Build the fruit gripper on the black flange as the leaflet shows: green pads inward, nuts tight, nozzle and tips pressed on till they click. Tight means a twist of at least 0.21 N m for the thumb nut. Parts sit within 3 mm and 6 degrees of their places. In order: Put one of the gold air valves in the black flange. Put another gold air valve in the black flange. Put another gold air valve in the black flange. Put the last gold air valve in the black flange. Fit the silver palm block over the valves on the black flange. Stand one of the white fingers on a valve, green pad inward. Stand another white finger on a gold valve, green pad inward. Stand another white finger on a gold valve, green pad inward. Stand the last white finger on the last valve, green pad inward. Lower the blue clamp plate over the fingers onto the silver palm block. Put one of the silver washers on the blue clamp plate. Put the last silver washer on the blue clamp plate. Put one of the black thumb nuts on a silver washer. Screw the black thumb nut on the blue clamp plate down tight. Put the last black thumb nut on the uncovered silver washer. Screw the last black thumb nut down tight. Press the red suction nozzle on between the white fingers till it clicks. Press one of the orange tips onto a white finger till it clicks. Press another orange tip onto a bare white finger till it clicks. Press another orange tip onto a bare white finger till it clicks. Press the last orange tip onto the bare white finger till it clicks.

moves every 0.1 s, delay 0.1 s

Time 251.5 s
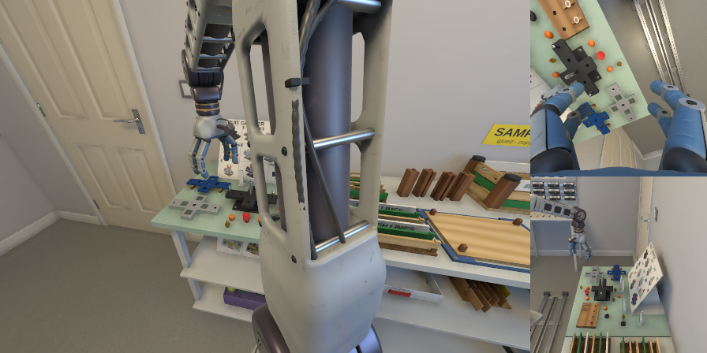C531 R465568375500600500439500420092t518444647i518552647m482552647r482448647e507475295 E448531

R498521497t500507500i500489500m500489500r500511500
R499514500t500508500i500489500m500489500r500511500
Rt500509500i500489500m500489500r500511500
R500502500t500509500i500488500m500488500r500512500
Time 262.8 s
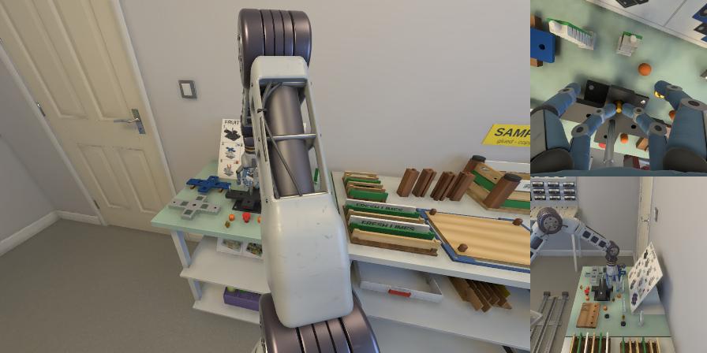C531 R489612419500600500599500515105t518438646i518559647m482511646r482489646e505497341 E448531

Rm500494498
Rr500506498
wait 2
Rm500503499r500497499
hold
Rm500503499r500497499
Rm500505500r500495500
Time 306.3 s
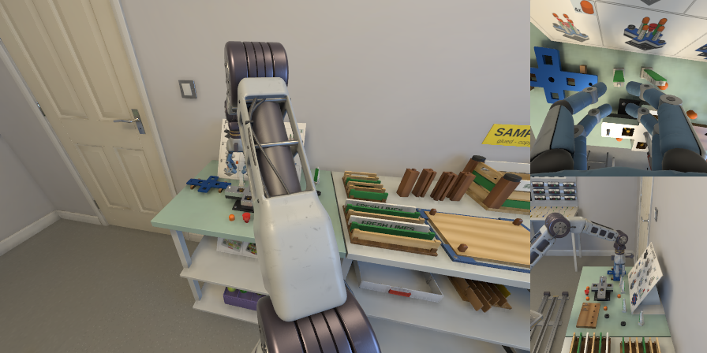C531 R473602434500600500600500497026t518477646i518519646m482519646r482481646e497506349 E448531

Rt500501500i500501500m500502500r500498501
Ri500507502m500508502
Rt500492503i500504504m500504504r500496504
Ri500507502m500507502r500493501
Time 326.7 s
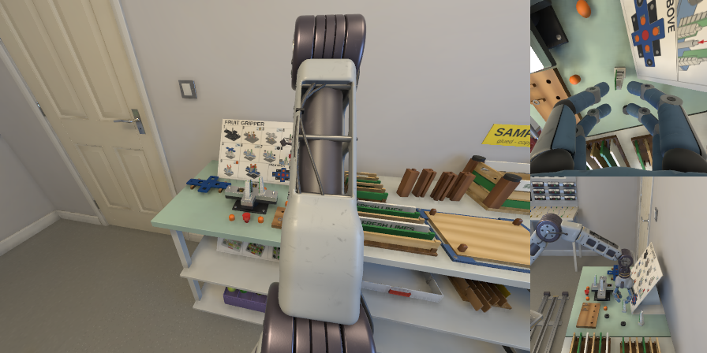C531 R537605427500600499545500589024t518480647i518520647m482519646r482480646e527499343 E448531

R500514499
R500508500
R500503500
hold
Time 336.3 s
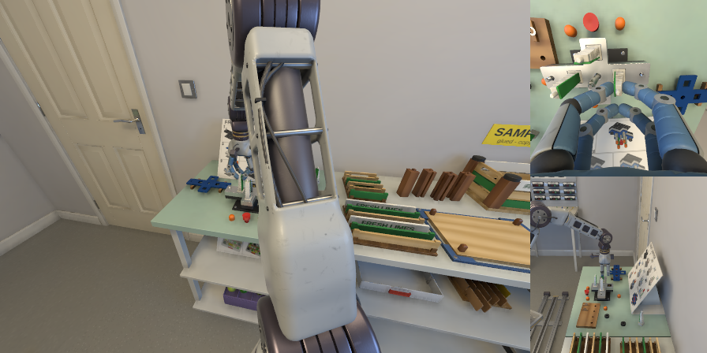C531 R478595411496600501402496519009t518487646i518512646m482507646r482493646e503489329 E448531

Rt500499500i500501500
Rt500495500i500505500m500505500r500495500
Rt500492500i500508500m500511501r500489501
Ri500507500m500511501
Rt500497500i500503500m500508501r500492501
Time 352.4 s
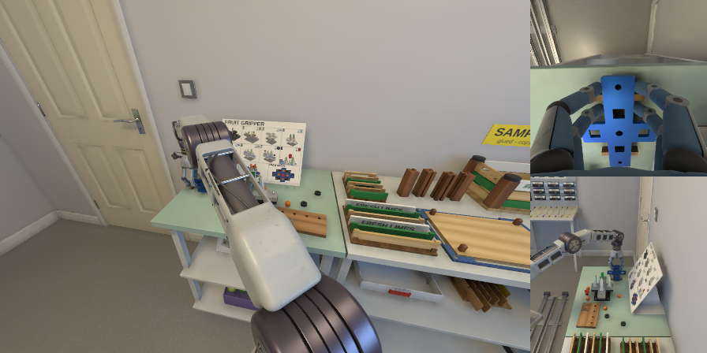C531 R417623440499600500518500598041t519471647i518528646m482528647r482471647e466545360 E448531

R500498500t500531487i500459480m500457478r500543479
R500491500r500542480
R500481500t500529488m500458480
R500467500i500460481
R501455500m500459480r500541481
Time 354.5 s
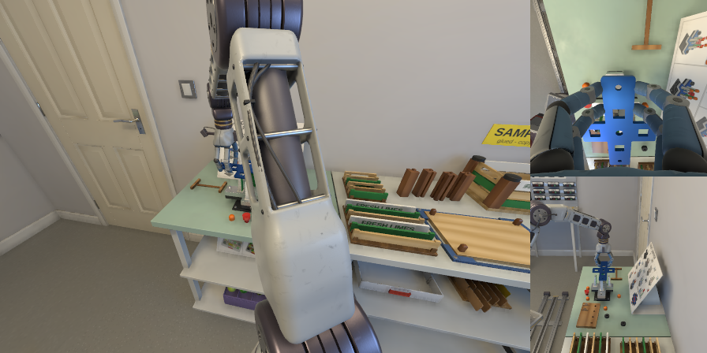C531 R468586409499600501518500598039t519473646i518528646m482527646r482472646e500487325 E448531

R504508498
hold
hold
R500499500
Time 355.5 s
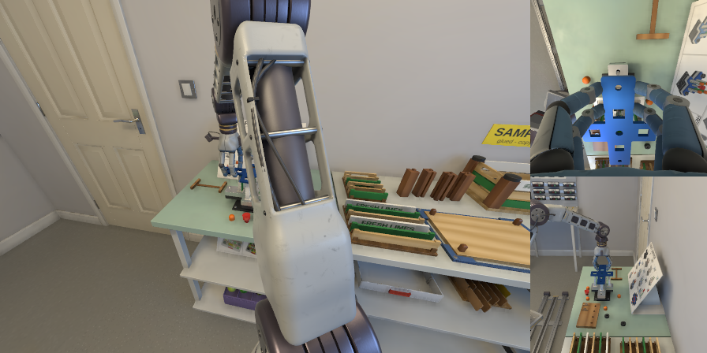C531 R470589407501600500518500598039t519473646i518528646m482527646r482472646e499488326 E448531

R500504500
hold
hold
hold
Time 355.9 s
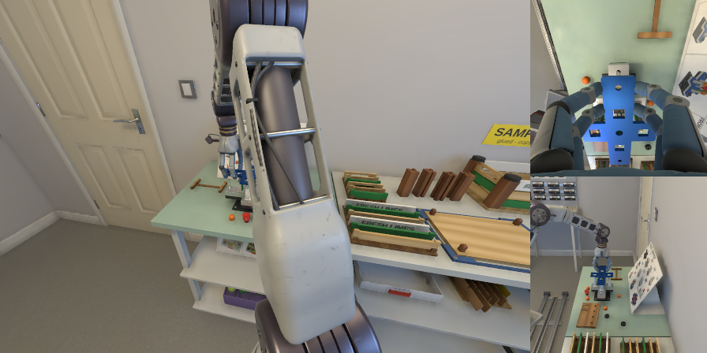C531 R470591407501600500518500598039t519473646i518528646m482527646r482472646e499488327 E448531

hold
hold
R499499500
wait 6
R501500500
hold
hold
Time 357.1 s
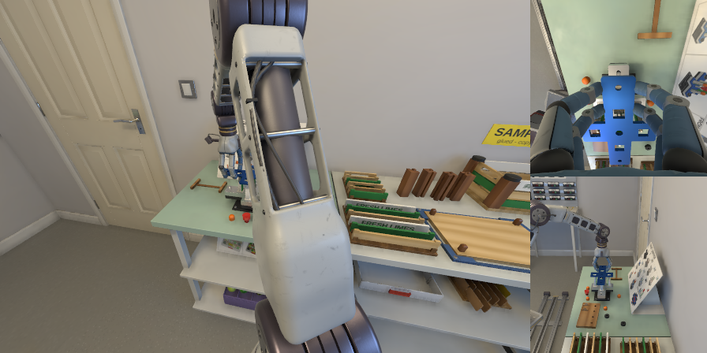C531 R470591407501600500518500598039t519473646i518528646m482527646r482472646e499488327 E448531

hold
R500501500
R500503500
R500505500
R500504500
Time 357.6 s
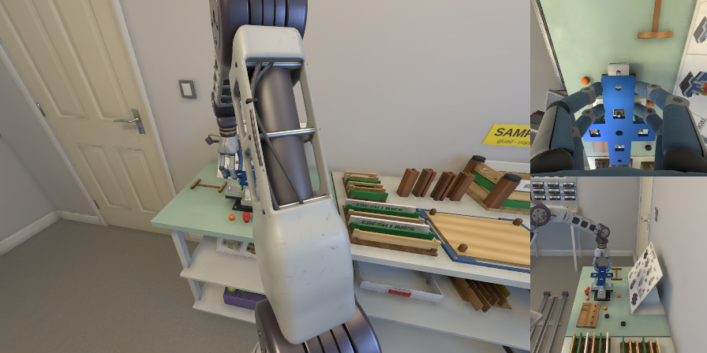C531 R470592407501600500518500598039t519473646i518528646m482527646r482472646e499488327 E448531

R500502500
hold
R500501500
hold
hold
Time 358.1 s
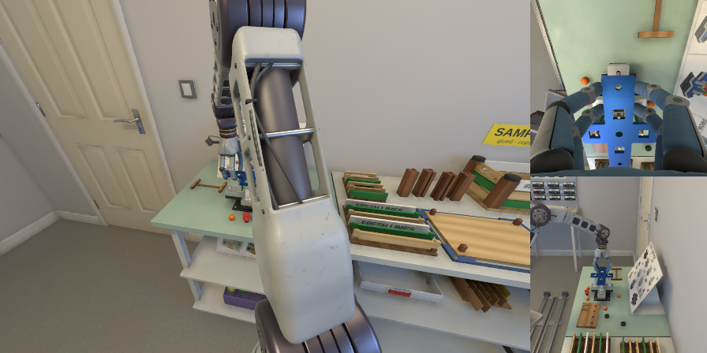C531 R470592407502600499518500598039t519473646i518528646m482527646r482472646e499489327 E448531

hold
R500496500
R500492500
hold
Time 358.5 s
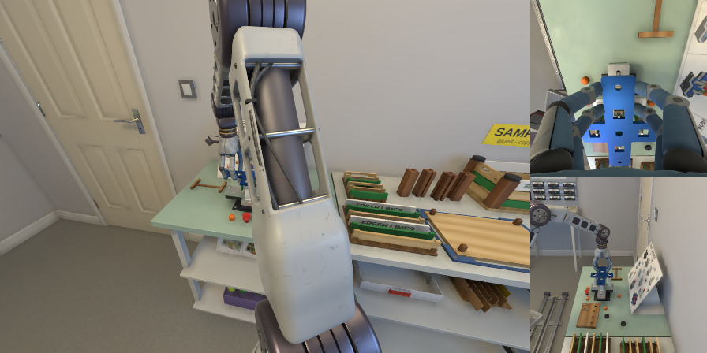C531 R470592407502600499518500598039t519473646i518528646m482527646r482472646e499489327 E448531

hold
hold
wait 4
R500502500
R500504500
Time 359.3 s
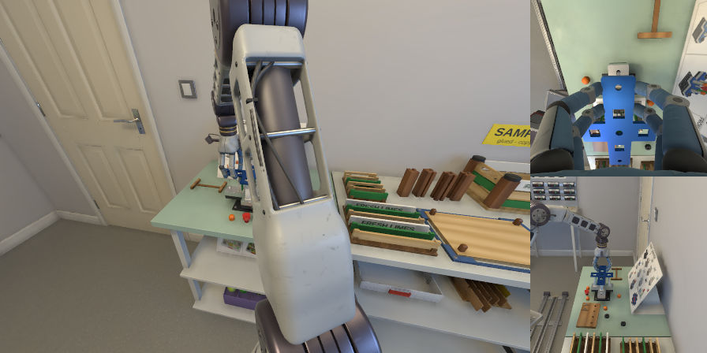C531 R470591407501600500518500598039t519473646i518528646m482527646r482472646e499488327 E448531

R500505500
R500504500
hold
hold
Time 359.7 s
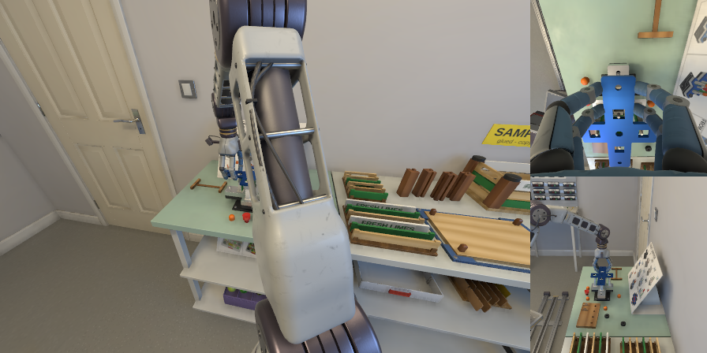C531 R470592407502600500518500598039t519473646i518528646m482527646r482472646e499489327 E448531

hold
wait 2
R500496500
R500492500
hold
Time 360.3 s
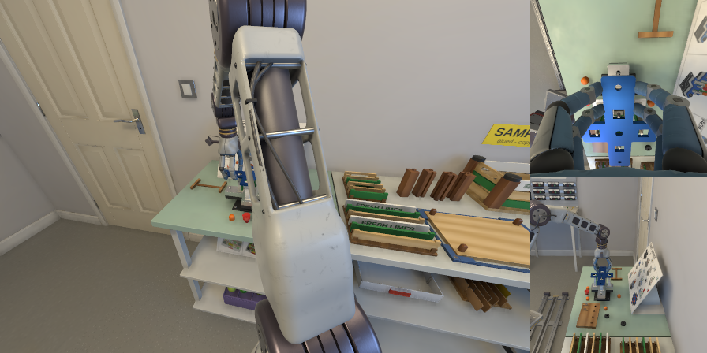C531 R470591407502600500518500598039t519473646i518528646m482527646r482472646e499488327 E448531

hold
hold
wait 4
R500499500500499500500
hold
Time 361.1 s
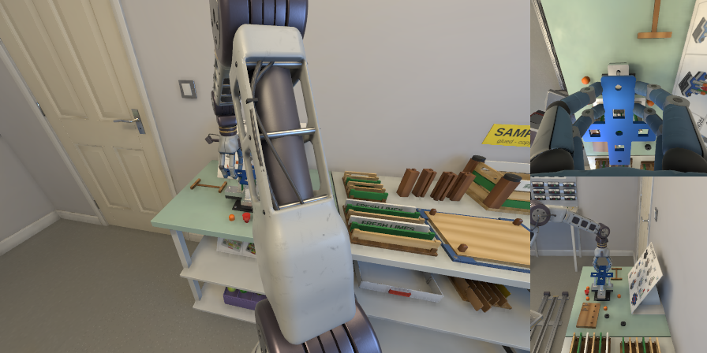C531 R470591407501600500518500598039t519473646i518528646m482527646r482472646e499488327 E448531

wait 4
R500500499
hold
hold
hold
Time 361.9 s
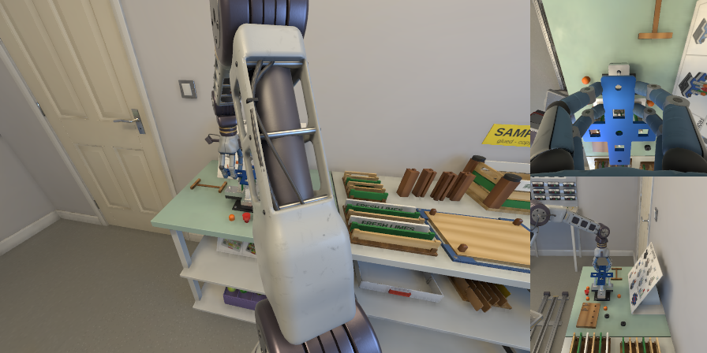C531 R470591407501600500517500599039t519473646i518528646m482527646r482472646e499488326 E448531

R500499501
hold
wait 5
R499502499
R499504499
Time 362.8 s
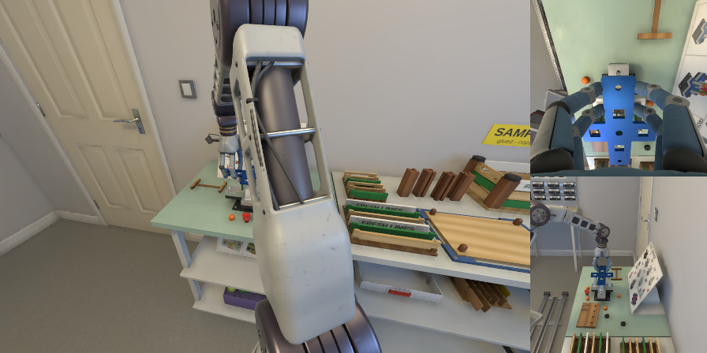C531 R470591407501600500517500599039t519473646i518528646m482527646r482472646e499488327 E448531

R500505500
R500504500
hold
R500501500
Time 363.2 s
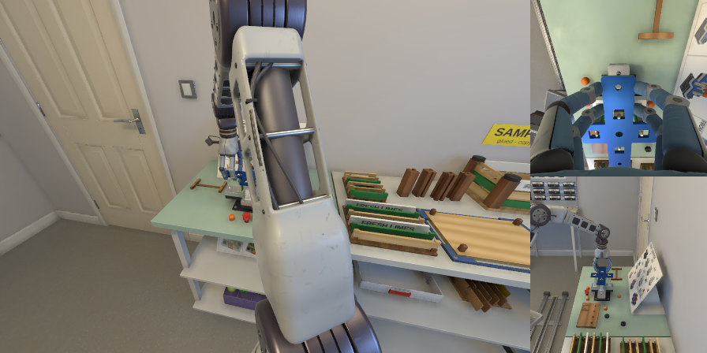C531 R470592407501600499517500599039t519473646i518528646m482527646r482472646e499489327 E448531

hold
hold
hold
R500496500
R500492500i501460482m501459481r501541481
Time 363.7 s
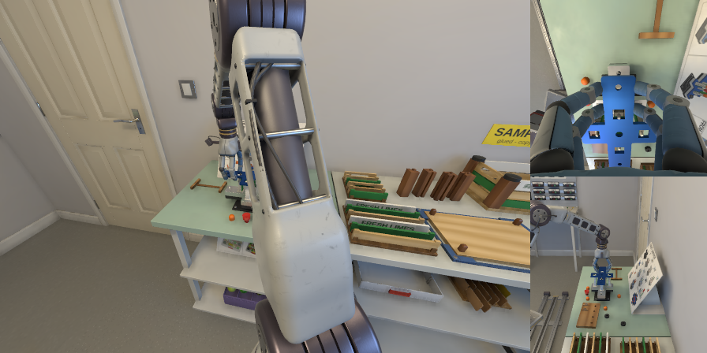C531 R470592407502600499517501599039t519473646i518528646m482527646r482472646e499489327 E448531

R500493500
hold
R500500500
hold
hold
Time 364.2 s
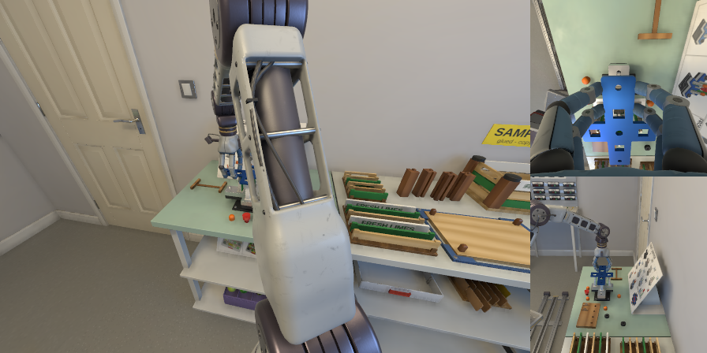C531 R470591407501600500517500599039t519473646i518528646m482527646r482472646e499488327 E448531

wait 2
R500502500
R500504500i501460482m501459481r501541481
R500505500t499528488i501460482m501459481r501541481
R500504500i501460482m501459481r501541481
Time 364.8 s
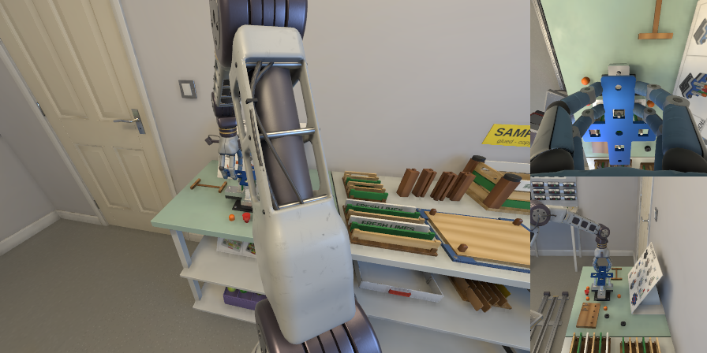C531 R470592407501600500517500599039t519473646i518528646m482527646r482472646e499489327 E448531

Ri501460482m501459481r501541481
Rt500529488i501460481m501458480r501541480
Ri501459481m501458479r501541480
Ri501459481m501458479r501541480
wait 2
R500505500
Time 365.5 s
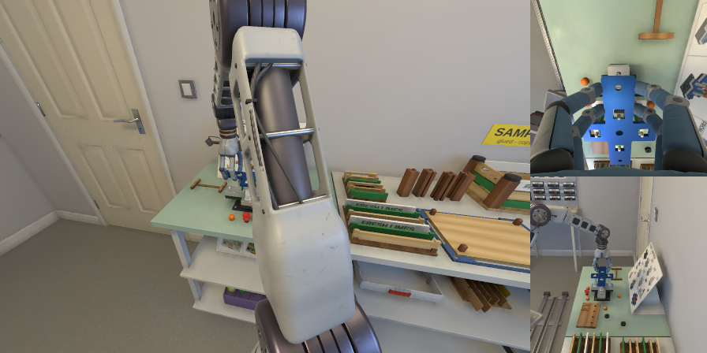C531 R470593407501600500517500599039t518473646i518528646m482528646r482472646e499489327 E448531

R500510500
R500513500
R500511500
R500509500
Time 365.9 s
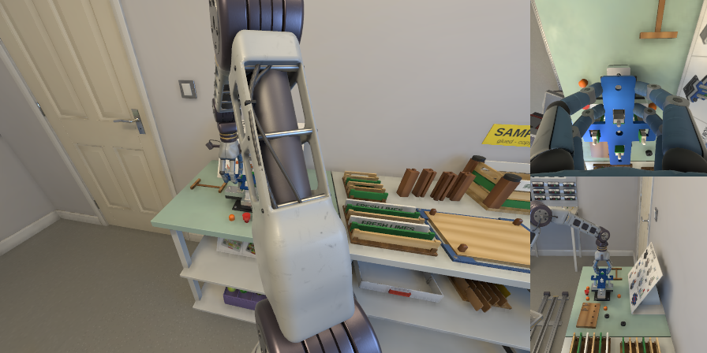C531 R470597407501600500517500599039t518473646i518528646m482528646r482472646e498490329 E448531

R500506500
R500503500
hold
hold
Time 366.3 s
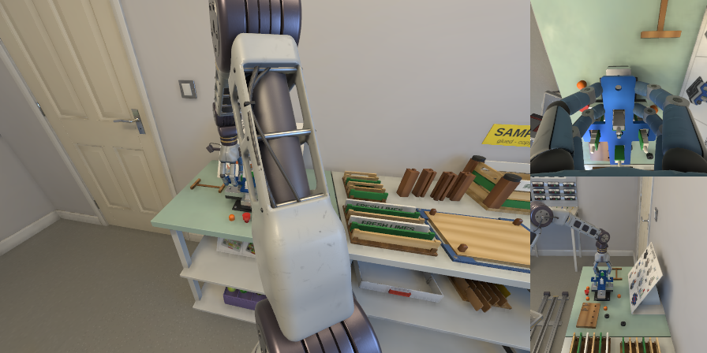C531 R470599407501600500517500599039t518473646i518528646m482528646r482472646e498490330 E448531

hold
R500506500
R500512500
R500516500
R500514500
R500511500
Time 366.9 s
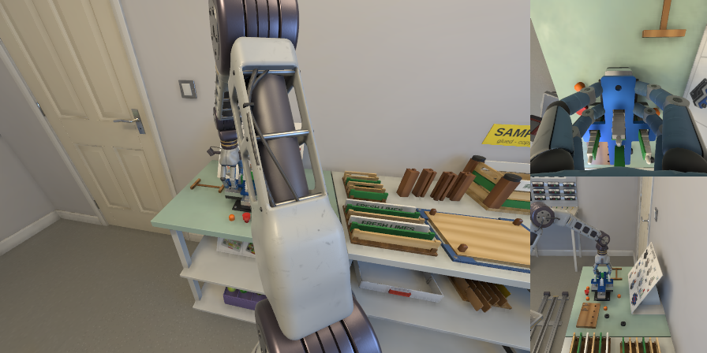C531 R470603407501600500517500599039t518473646i518528646m482528646r482472646e497492331 E448531

R500507500
R500503500
hold
hold
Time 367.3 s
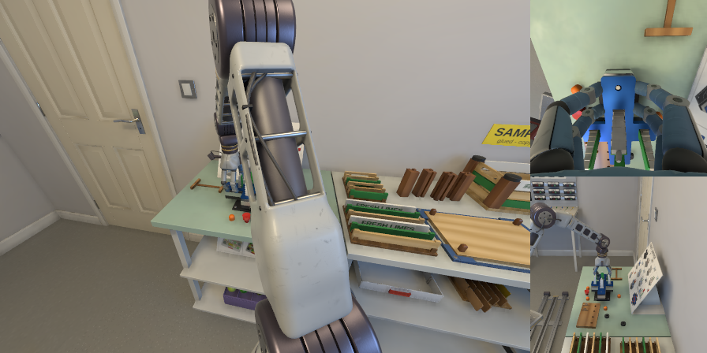C531 R470607407501600500517500599039t518473646i518528646m482528646r482472646e497493333 E448531

R500502500
R500505500
R500507500
R500505500
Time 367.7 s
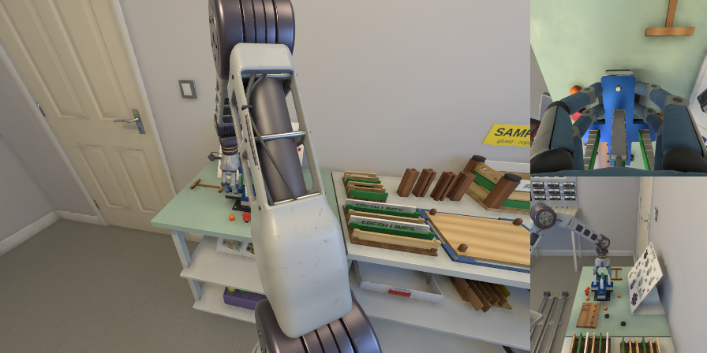C531 R470608407501600500517500599039t518473646i518528646m482528646r482472646e497493333 E448531

R500505500
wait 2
R500503499500500500500
R499502499501500500500
R500502499
R501502500
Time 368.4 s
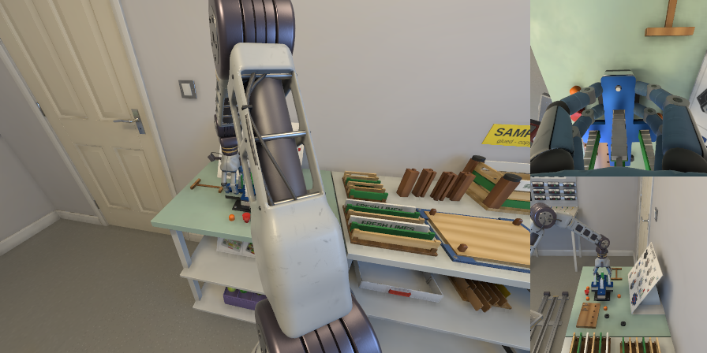C531 R470608407501600501517499598039t518473646i518528646m482528646r482472646e497493333 E448531

hold
R501502501
hold
R499502501
R499502500
R500502499
R501502499
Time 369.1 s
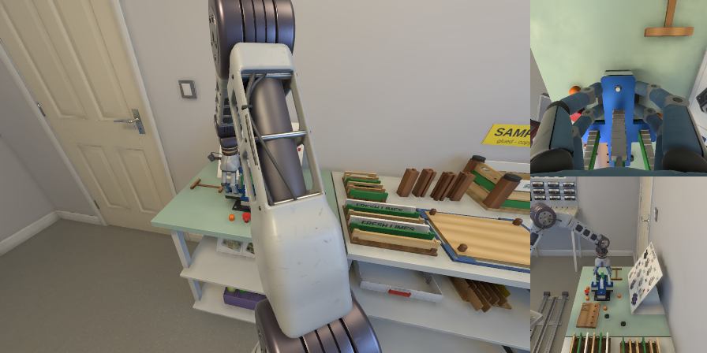C531 R470608407501600501517499598039t518473646i518528646m482527646r482472646e497493333 E448531

R501502498
R501502499
R500501501
R500501501
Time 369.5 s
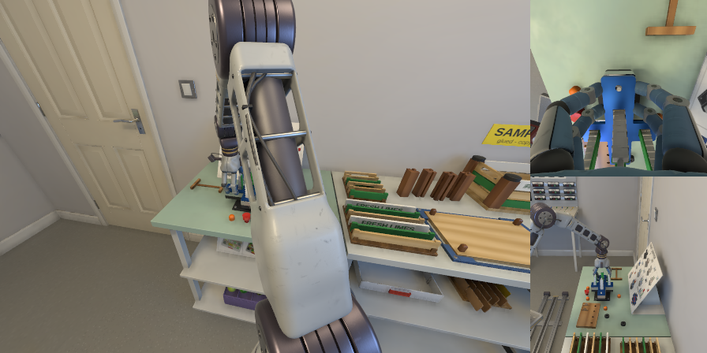C531 R470609407501600501517499598039t518473646i518528646m482528646r482472646e497493333 E448531

R500502500
R500502500
hold
hold
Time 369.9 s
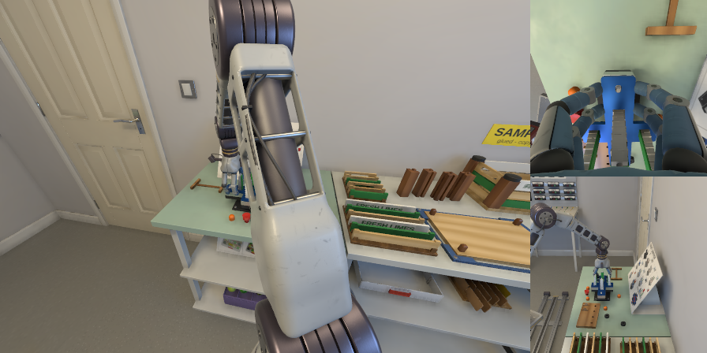C531 R470610407501600501517499598039t518473646i518528646m482527646r482472646e497493333 E448531

Rt500522492i500468488m500467487r500533487
Rt500508498i500488497m500488497r500512497
Rt500499500i500500501m500500501r500500501
Ri500501500m500501500r500499500
hold
Rt500500499i500500499m500500499r500500499
R500501500500500501500t500498500i500502500m500502500r500498500
Rt500494500i500505500m500506500r500495500
Rt500494501i500505500m500506500r500495500
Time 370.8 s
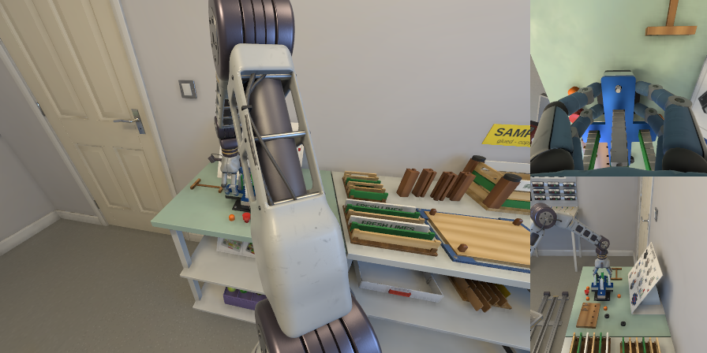C531 R470610407501600501517499598045t518470646i518531646m482531647r482469646e497493333 E448531

Rt500497501i500503500m500504500
hold
Rm500499500
R500498500
R500491500
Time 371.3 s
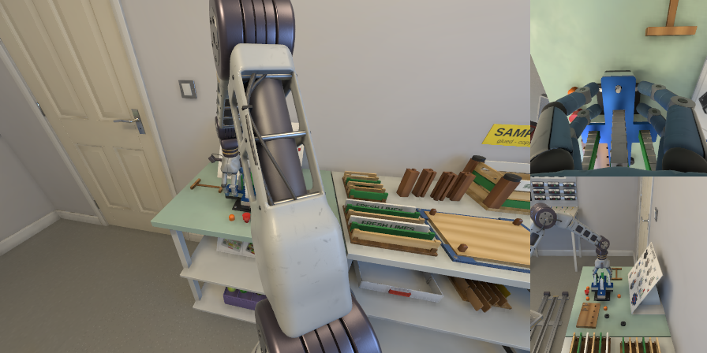C531 R470610407500600501517499598054t518465647i518535646m482535647r482465646e497493333 E448531

R500481500
R500467499
R500459499
R500469500
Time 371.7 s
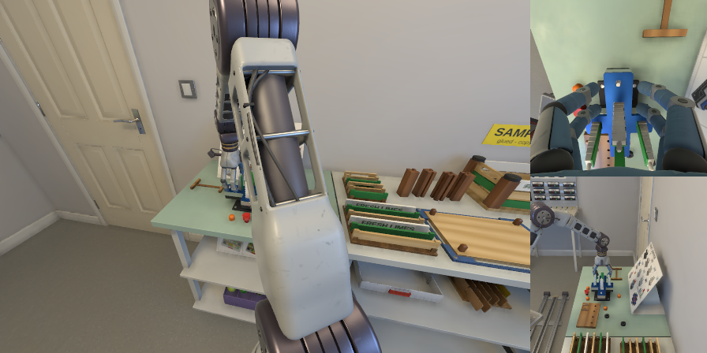C531 R470602407500600501517499598054t518465647i518535646m482535647r482465646e498491330 E448531

hold
hold
R500500500
Rm500501500
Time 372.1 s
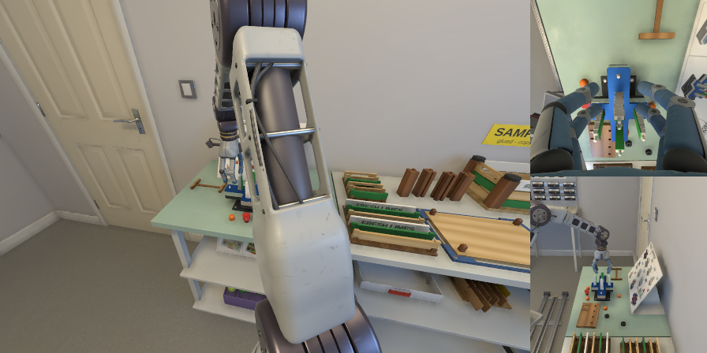C531 R470594407500600501517499598054t518465647i518535646m482535647r482465646e499489327 E448531

Rt500494502i500506502m500506502r500495502
Rt500481503i500518503m500518503r500482503
Rt500470501i500530502m500531501r500470502
Rt500471499i500532499m500532498r500468499
Rt500479497i500523497m500523497r500477497
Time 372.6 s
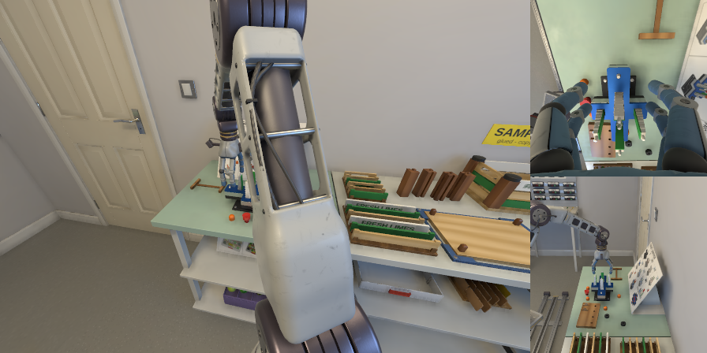C531 R470594407500600501517499598099t518442650i518557650m482557650r482443650e499489327 E448531

hold
Rt500495499
Rt500498499
Rt500503500i500499500m500499500r500501500
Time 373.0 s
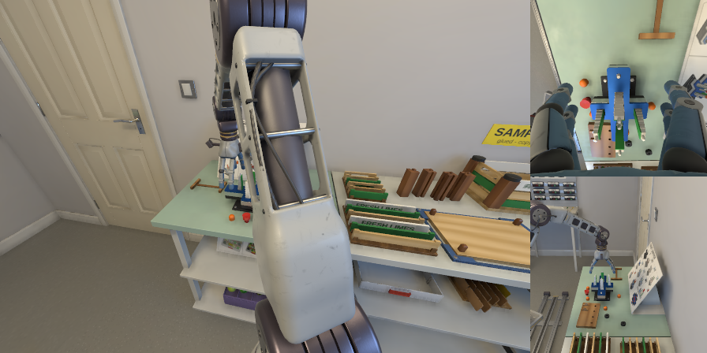C531 R470594407500600501517499598126t518426647i518573647m482574647r482426647e499489327 E448531

R500493500t500510500i500496500m500495500r500504500
R501484499t500512500i500493500m500492500r500508500
R508477495500495500500t500510500i500491500m500490500r500510500
R518477490500489500500t500507499i500490499m500490499r500510499
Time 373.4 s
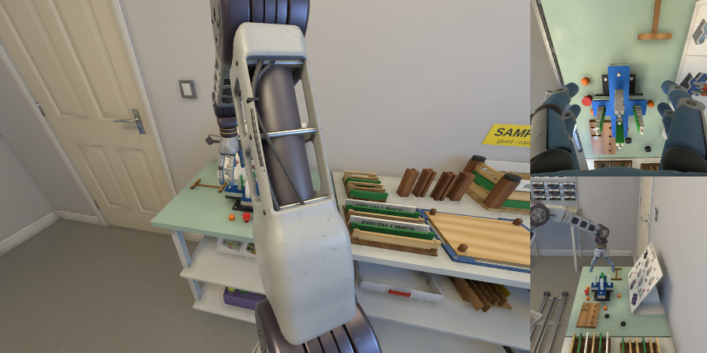C531 R471589406500600501515499599112t518438647i518566647m482566647r482434647e500487325 E448531

R533484483500481500500t500505499i500489499m500490499r500510499
R545494477500474500500t500504500i500489500m500490500r500510500
R553501473499470500500t500504500i500490500m500490500r500511500
R556502471499469499500t500506500i500489500m500489500r500511500
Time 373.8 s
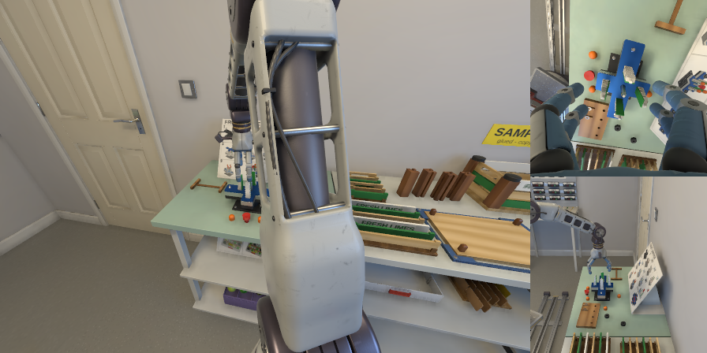C531 R485585400500600501487499599095t518443647i518555647m482555647r482445647e506482317 E448531

R556503471500468499500t500507500i500489497m500489497r500512497
R556502470500467500500t500508500i500488492m500489493r500511492
R556503471500467500500t500508500i500489488m500489489r500511488
R556504471500468499500t500508497i500489487m500489487r500510487
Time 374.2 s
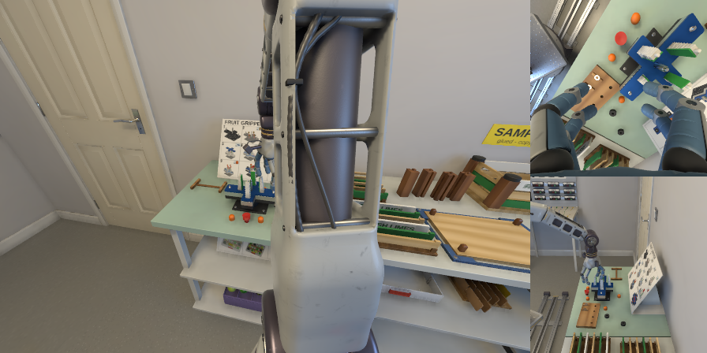C531 R511586386499600501440498580069t518453647i518538639m482539640r482462640e517477303 E448531

R548516475500472499500t500508493i500490491m500490490r500510491
R538532480500478499500t500508490i500490496m500490495r500510496
R523548489499486499500t500509487i500490498m500490498r500511498
R510555495t500510490i500495499m500494499r500506499
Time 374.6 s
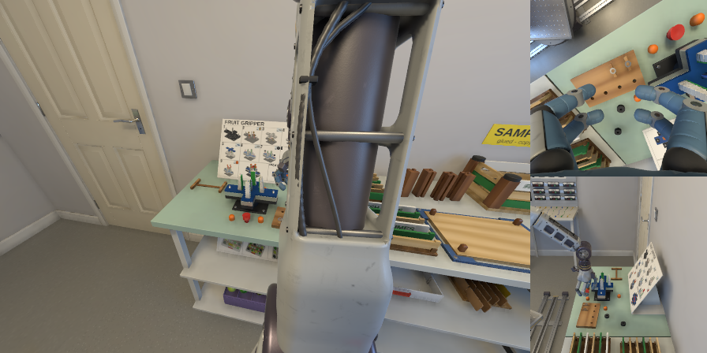C531 R527595379499600501419498558049t518463638i518527631m482528631r482472631e520476301 E448531

R502552500t500509495i500495500m500495500r500505500
R500542500t500507498m500497500
R499529500t500506500r500502500
R499519500t500505500i500499500
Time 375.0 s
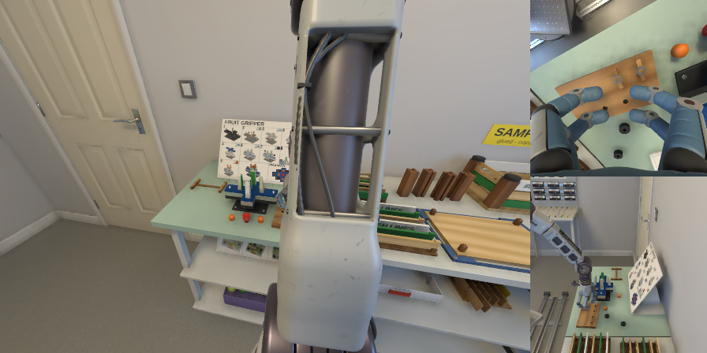C531 R528615378500600500417500556032t518474631i518522631m482522631r482478631e522480314 E448531

R500509500t500503499i500498499m500498499r500502499
Rt500504499i500495498m500495498r500505498
R500500500t500501500i500500499m500501500r500499500
Rt500501501i500501501m500501501r500499501
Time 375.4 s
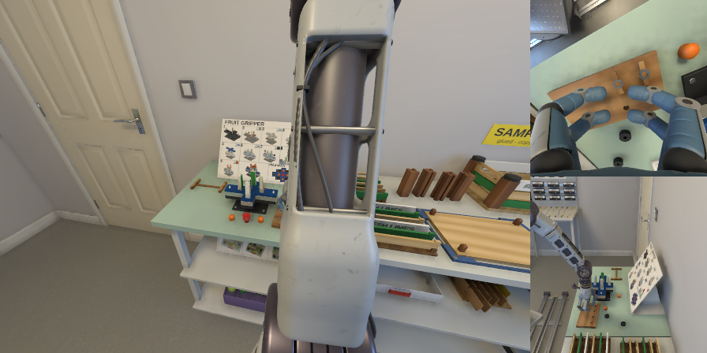C531 R528618378500600501417500556023t518479630i518518629m482519630r482482630e523482318 E448531

hold
hold
R500507500500499500500i500501500
R500514500
R500515499
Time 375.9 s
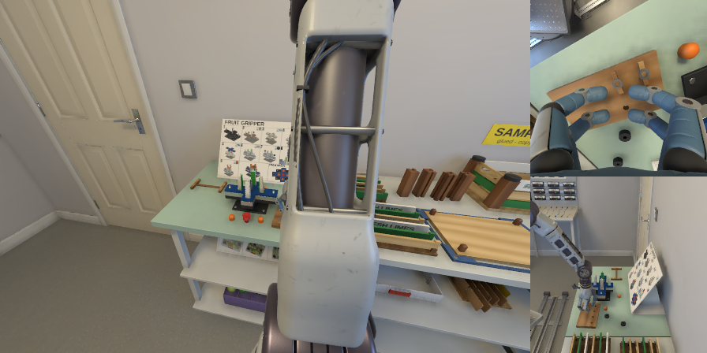C531 R528619378500600501417499556026t518479631i518521631m482521631r482479631e523482319 E448531

R500511499
R500506500
hold
hold
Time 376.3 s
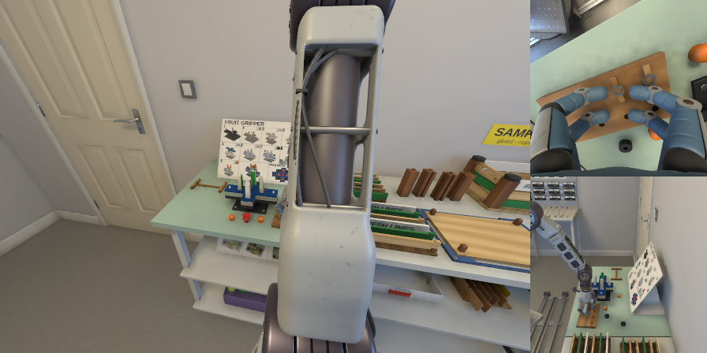C531 R528624378500600500417500555026t518479631i518521631m482521631r482479631e523484322 E448531

hold
R500500500t500504500i500496500m500496500r500504500
Rt500505500i500495500m500495500r500505500
Rt500505500i500495500m500495500r500505500
Rt500503500i500495500m500495500r500505500
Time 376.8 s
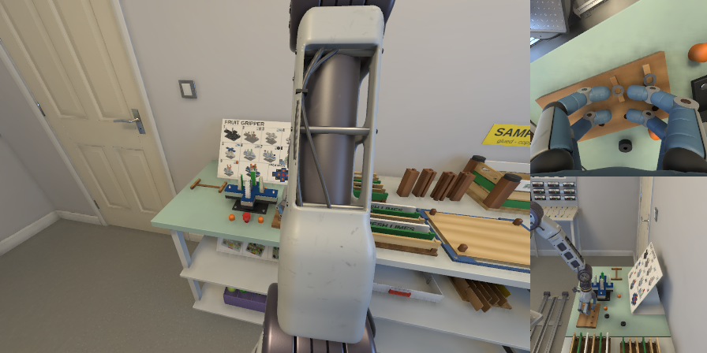C531 R528624378500600501417500555018t518484631i518517631m482517631r482483631e523484323 E448531

Rt500503500i500495500m500495500r500505500
Rt500503500i500495500m500495500r500505500
Rt500503500i500496500
Rt500499499i500499499m500499499r500501499
